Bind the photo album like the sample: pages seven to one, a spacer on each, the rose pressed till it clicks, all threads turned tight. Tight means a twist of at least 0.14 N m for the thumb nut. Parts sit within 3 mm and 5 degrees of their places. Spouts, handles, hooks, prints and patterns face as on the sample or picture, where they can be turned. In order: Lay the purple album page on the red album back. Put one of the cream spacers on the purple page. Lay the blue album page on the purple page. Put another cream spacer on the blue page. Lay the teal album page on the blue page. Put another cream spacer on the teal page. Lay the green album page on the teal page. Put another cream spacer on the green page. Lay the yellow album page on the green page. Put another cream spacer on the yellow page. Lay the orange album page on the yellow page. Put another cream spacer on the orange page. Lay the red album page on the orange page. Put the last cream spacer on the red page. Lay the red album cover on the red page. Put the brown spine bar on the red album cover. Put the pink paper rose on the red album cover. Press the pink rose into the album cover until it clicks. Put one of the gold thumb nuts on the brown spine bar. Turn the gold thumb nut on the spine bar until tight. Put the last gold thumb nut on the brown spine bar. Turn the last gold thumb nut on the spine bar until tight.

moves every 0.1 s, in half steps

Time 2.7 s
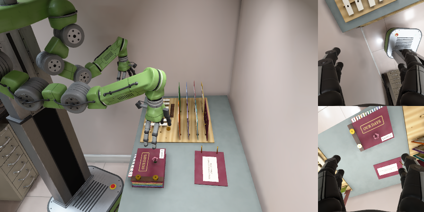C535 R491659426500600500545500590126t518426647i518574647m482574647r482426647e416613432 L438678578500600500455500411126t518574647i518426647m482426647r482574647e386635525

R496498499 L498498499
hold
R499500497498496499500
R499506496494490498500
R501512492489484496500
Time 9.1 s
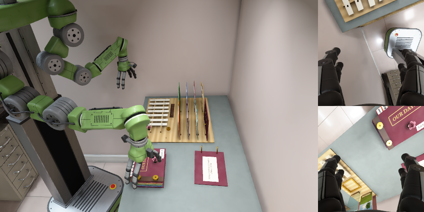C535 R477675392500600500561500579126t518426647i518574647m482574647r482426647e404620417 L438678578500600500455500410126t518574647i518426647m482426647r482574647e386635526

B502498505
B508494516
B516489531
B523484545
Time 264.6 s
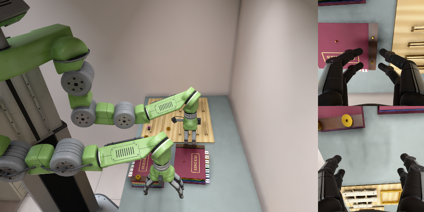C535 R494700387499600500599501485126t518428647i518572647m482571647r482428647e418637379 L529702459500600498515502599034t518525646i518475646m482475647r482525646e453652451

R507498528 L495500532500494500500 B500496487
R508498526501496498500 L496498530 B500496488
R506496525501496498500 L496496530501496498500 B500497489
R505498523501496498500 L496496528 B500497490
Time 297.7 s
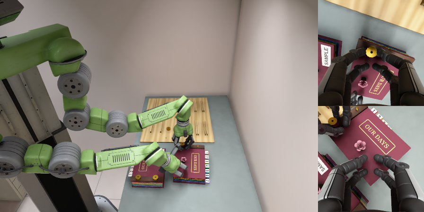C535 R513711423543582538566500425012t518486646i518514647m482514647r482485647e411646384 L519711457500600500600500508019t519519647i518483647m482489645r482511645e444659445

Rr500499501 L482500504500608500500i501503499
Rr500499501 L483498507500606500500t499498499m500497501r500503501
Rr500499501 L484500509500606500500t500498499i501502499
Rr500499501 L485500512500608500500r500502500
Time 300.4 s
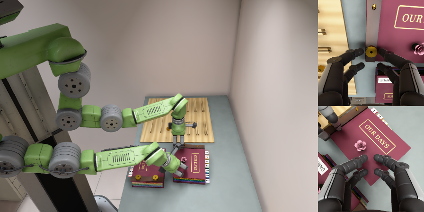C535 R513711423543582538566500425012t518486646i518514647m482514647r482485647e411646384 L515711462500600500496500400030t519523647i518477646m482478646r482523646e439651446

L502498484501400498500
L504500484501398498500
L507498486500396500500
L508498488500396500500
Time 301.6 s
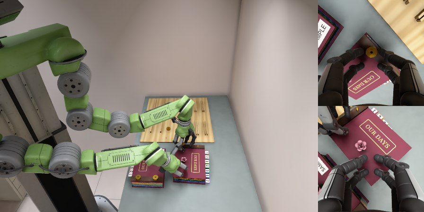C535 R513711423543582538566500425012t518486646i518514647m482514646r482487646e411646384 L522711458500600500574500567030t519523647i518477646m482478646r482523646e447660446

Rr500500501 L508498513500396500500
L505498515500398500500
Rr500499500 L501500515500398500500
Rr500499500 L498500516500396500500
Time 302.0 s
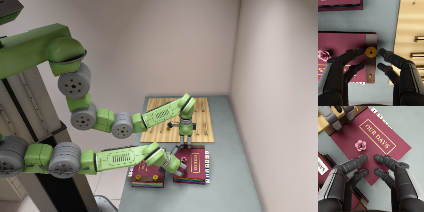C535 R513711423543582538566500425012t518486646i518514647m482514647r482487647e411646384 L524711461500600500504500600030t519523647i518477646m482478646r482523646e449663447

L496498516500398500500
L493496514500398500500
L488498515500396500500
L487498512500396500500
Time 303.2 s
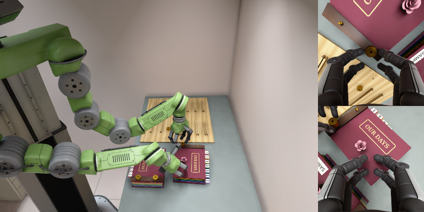C535 R513711423543582538566500425012t518486646i518514647m482513647r482486647e411646384 L516711465501600500420501441030t519523647i518477646m482478646r482523646e444672448

hold
Rm500502501
L498500499500500500500
Rm500503501
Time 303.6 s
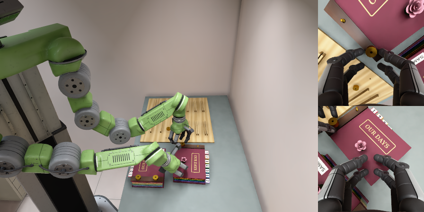C535 R513711423543582538566500425012t518486646i518514647m482514647r482487647e411646384 L516711465500600500422500437030t519523647i518477646m482478646r482523646e445672448

Rr500498500
L497498501500504500500t500495500i500504500m500504500r500496500
L499498502500512500500
Rr500498501 L500498500500514500500t500495500i500504500m500505500r500496500
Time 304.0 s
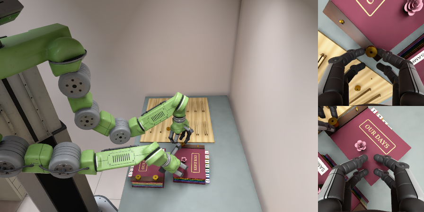C535 R513711423543582538566500425012t518486646i518514647m482513646r482486646e411646384 L517711465500600500419500442023t519519647i518480646m482481646r482520646e445672448

Lt500497500i500504500m500504500r500496500
Lt500496499i500504499m500504499r500496499
Rm500504501 Lt500493497i500509497m500508497r500491497
L501498503500516500500t500491496i500512495m500511495r500489495
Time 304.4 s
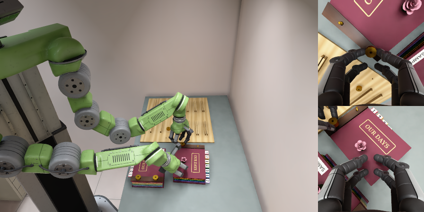C535 R513711423543582538566500425012t518486646i518514647m482514646r482486646e411646384 L517711465500600500417500445019t519517646i518482646m482487645r482514645e445672448

L505498504500542500500t500492497i500511496m500508497r500492497
L509498503500570500500t500491497i500512496m500506498r500494498
L511498504500592500500
Rr500497501 L515498501500604500500
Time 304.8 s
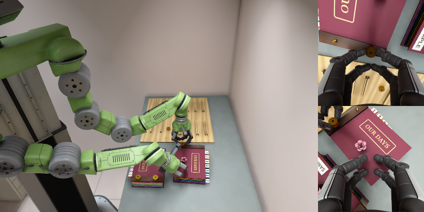C535 R513711423543582538566500425012t518486646i518514647m482514646r482487646e411646384 L519712466500600500400500499018t519517646i518482646m482493642r482507642e447670448

L516498497500608500500t500492497i500510496m500500501r500500501
L515498495500610500500t500493498i500509498m500499501r500501501
L512498491499610497500i500508498m500498501r500502501
L511498487499610497500t499494498i500506498m500497501r500503501
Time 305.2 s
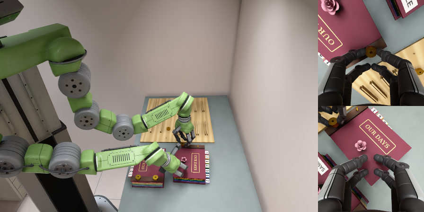C535 R513711423543582538566500425012t518486646i518514647m482514646r482486646e411646384 L523711465500600500432500573018t519517647i518482646m482492643r482509643e449667449

Rm500504502r500497502 L507498486500610500500t499495498i500505498m500496501r500504501
L504498482500610500500t499496499i500504499m500495502r500505502
L502498484500608500500t500497499i500503499
L498498482500608500500t500496499i500504499m500498501r500502501
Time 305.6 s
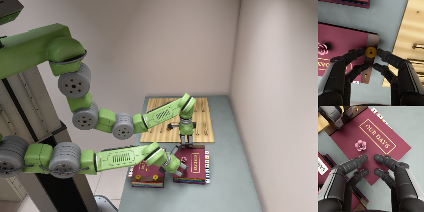C535 R513711423543582538566500425012t518486646i518514647m482514647r482487647e411646384 L524711461500600500508500600019t518518647i518482646m482487645r482513645e450664447

Rr500496501 L493498483501610498500i500505499
L491498484501610498500
L488500487500610500500i500504499
Rr500496501 L485500488500610500500r500501500
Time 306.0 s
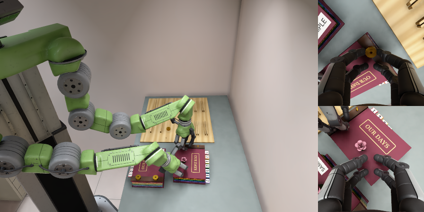C535 R513711423543582538566500425012t518486646i518514647m482514647r482486647e411646384 L522711458500600500580500560019t518517647i518482647m482487645r482513645e447662446

L482498491500608500500t500497499i500503499m500499500
L481498495500610500500m500498500r500502500
Rr500496501 L482500498500610500500
L480500501500610500500m500499500
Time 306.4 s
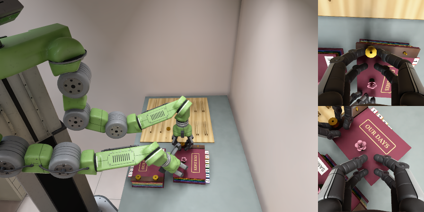C535 R513711423543582538566500425012t518486646i518514647m482514647r482486647e411646384 L519712457500600500598500482020t519518647i518482647m482486645r482515645e443660445

L481498506500610500500t500495498i500505498m500502499r500498499
L482498508500610500500t500494498i500507498m500504499r500496499
L485500512500610500500t500493497i500508497m500505498r500495498
L488498515500610500500t500492497i500509497m500505498
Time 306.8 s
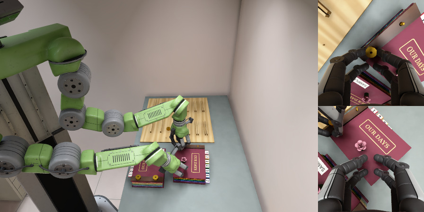C535 R513711423543582538566500425012t518486646i518514647m482514647r482485647e411646384 L516712459500600500552500415019t519517647i518482646m482489644r482511644e440657445

L490498516500608500500m500503499r500497499
L494498517500606500500t500493498
Rr500497502 L498498516500604500500i500508498
L500498513501578498500
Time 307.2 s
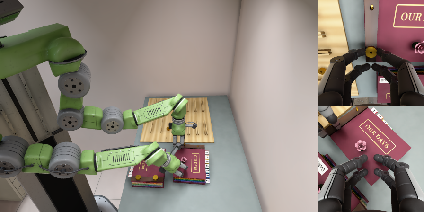C535 R513711423543582538566500425012t518486646i518514647m482514647r482485647e411646384 L515712463500600500478500402019t519517647i518482646m482491643r482509643e440654446

Rr500498502 L498498506501536498500t500494498i500507498m500498501r500501501
Lt499495498i500506498m500497501r500503501
Rm500504501r500497501 Lt499496499i500505499m500496502r500504502
Li500504499
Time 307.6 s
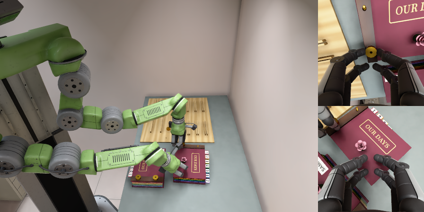C535 R513711423543582538566500425012t518486646i518514647m482514647r482486647e411646384 L515712463500600500469500405019t518517647i518482647m482488645r482512645e439653446

Lt500498499i500502499m500499500r500501500
Lt501500500i500501500m500502499r500498499
Lt501501500i500499500m500501499r500499499
Lt500501500i500498500m500500499
Lt500502500i500498500m500498500r500502500
Rm500503501r500497501 Lt500503500i500497500m500497500r500503500
Lt500504499i500497500m500492501r500507501
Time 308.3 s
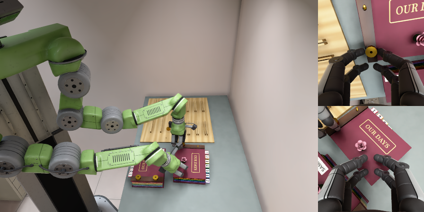C535 R513711423543582538566500425012t518486646i518514647m482515647r482486647e411646384 L515712463500600500470500405026t519521647i518479647m482487644r482514644e439654446

Lm500491502r500508502
Lm500492502r500507502
Lr500505501
L499498497500486500500m500497501r500503501
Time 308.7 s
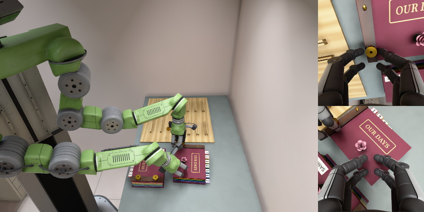C535 R513711423543582538566500425012t518486646i518514647m482515647r482486647e411646384 L515712463500600500471500404030t519523646i518477647m482479646r482521646e439653446

L498500495500460500500
L497500490500432500500
Rm500502501 L497498484500408500500r500501500
L502498484500396500500
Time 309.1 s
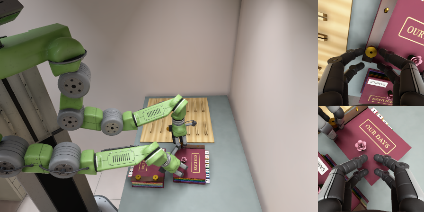C535 R513711423543582538566500425012t518486646i518514647m482514647r482486647e411646384 L515712460500600500527500404030t519523646i518477647m482478647r482523647e439656446

L505498485500394500500
L507498486500392500500
L508498488498392499500
L512498491500392500500
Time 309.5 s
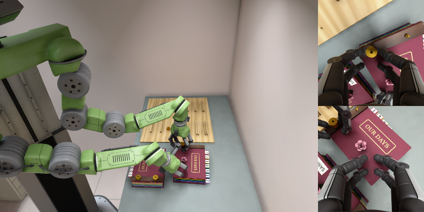C535 R513711423543582538566500425012t518486646i518514647m482514647r482486647e411646384 L517712458500600500589500454030t519523646i518477647m482478647r482523647e441659445

L515498495500392500500
L516500497500394500500
L515500501500394500500
L513498505500392500500
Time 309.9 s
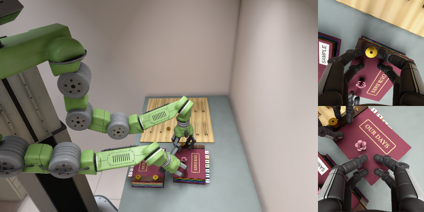C535 R513711423543582538566500425012t518486646i518514647m482514647r482486647e411646384 L521712457500600500594500533030t519523646i518477647m482478647r482523647e445662445

Rr500498500 L512496508501392498500
L511498510500392500500
L509500512500392500500
L505498515500392500500
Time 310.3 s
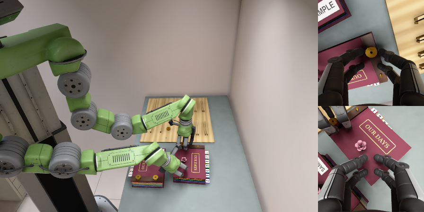C535 R513711423543582538566500425012t518486646i518514647m482514647r482485646e411646384 L523712460500600500540500592030t519523646i518477647m482478647r482523647e449664447

L502498518500392500500
Rm500502501 L500498517500392500500
Rr500499501 L496498516500392500500
L492498516500392500500
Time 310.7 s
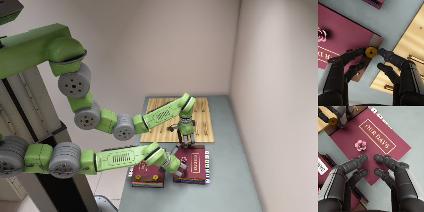C535 R513711423543582538566500425012t518486646i518514647m482514647r482485646e411646384 L524712463500600500460500592030t519523646i518477647m482478647r482523647e450666448

L488498515500392500500
L485500512500392500500
Rr500499501 L484498509500394500500
Rr500500501 L483498507500394500500
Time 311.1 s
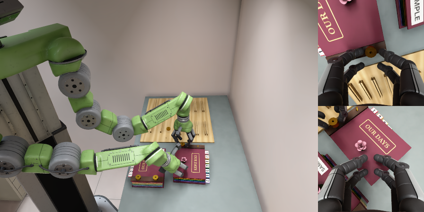C535 R513711423543582538566500425012t518486646i518514647m482514647r482485647e411646384 L521711466500600500406500534030t519523646i518477647m482478647r482523647e449669449

L482500504500392500500
L483500500500394500500
L484498496500400500500
L487498495500424500500
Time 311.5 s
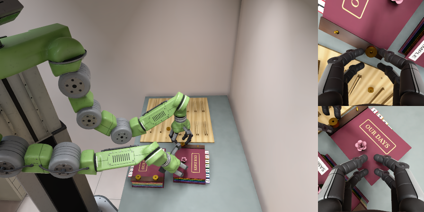C535 R513711423543582538566500425012t518486646i518514647m482515647r482486647e411646384 L518711466500600500409500459030t519523646i518477647m482478647r482523647e446672448

Rr500499500 L492498497500464500500
Rm500501500
hold
hold
L498498499500496500500t499496500i500505500m500505500r500495500
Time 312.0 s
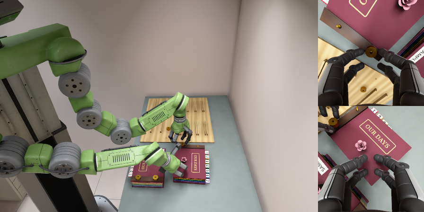C535 R513711423543582538566500425012t518486646i518514647m482515646r482486646e411646384 L517712466500600500413500451030t519523646i518477647m482478647r482523647e446673448

L498498499500492500500
L498498499500494500500i500505500m500505500r500495500
Rm500500501 Lt500496501i500504500m500504500r500495500
hold
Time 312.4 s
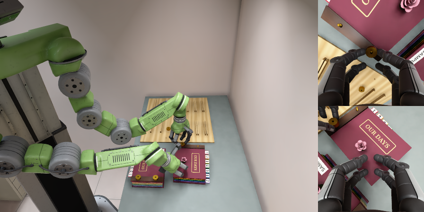C535 R513711423543582538566500425012t518486646i518514647m482515646r482486646e411646384 L517712465500600500415500448021t518519646i518482647m482483647r482518647e446673448

L497498501500504500500t500498500i500504499m500504499r500496499
L501500503500526500500t500493496i500514494m500512495r500489495
L505500504500554500500t500488494i500521491m500518492r500482492
Rr500501500 L509498503500582500500t500490496i500518493m500513495r500487495
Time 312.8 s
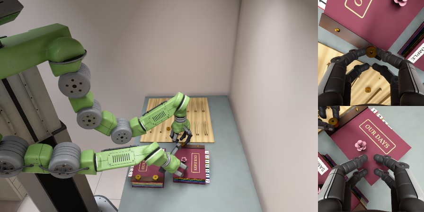C535 R513711422543582538566500425012t518486646i518514647m482514647r482485647e411646384 L518712466500600500406500466018t518518646i518483646m482493643r482508643e446672448

L512498502500600500500t500488496i500519493m500509497r500491497
L513498498501608498500m500507497r500493497
L515498495501610498500t500489496i500518493m500507497r500494497
Rm500501500e502500501 L513498492500608500500t500490496i500516494m500505498r500495498e511478500
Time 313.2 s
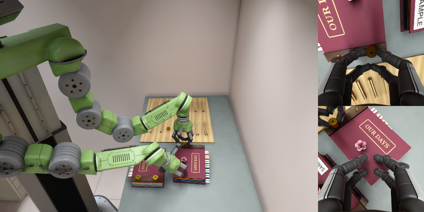C535 R513711423543582538566500425012t518486646i518514647m482514647r482485647e411646384 L521712466500600500410500544017t518517646i518484646m482494643r482506643e449670449

L510498489500608500500t500491497i500514495m500503499r500497499
L508498488500608500500t500492497i500513495m500502499r500498499
L505498485500608500500t500493497m500502499r500499499
L502498484501610498500i500512496m500501499
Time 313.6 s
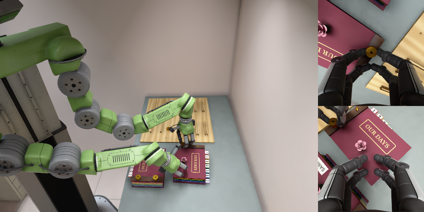C535 R513711423543582538566500425012t518486646i518514647m482514646r482486647e411647384 L524712463500600500470500596018t519518646i518483646m482494643r482507643e450666448

L499498485501610498500t500493498i500511497m500501500r500499500
Rr500501501 L495498483500608500500i500512496r500498500
L493498485500608500500t500492497i500514495m500503499r500496499
L490498486500608500500r500497499
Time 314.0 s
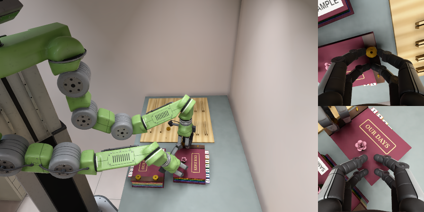C535 R513711423543582538566500425012t518486646i518514647m482515647r482486647e411647384 L523712459500600500550500586018t519518646i518483647m482493644r482507644e448664446

Rr500501500 L487498489500610500500t500493497i501512496m500502499r500499499
Rm500499500 L484498490500610500500t500494498i501511496m500501500
L483498494500608500500i501510496m500499500r500501500
L482498498500608500500i501510496m500500499
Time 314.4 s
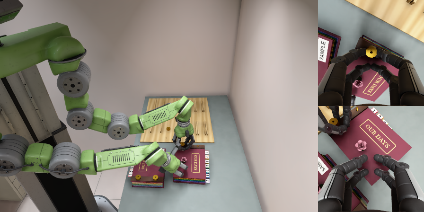C535 R513711423543582538566500425012t518486646i518514647m482515647r482486647e411646384 L520712457500600500598500522018t519518646i518483647m482493644r482507643e445662445

L483498500500608500500r500499500
L482498504500608500500i501511497m500501500
Rr500501500 L483498507500610500500t499493498i501513496m500502500r500497499
Rr500500499 L486498510500610500500t499492497i501513495m500503499
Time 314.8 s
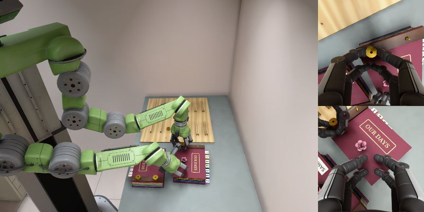C535 R513711423543582538566500425012t518486646i518514647m482515647r482486647e411646384 L517712458500600500582500443018t519518646i518483647m482493643r482507644e441660445

Rm500498500r500500499 L487498512500608500500i501513495
Rr500499500 L490500516498610499500t500494498i501511496m500501500r500499500
Rr500500501 L493498514500608500500i501511496
R494506500 L495498515501604498500i501510497m500499500r500501500
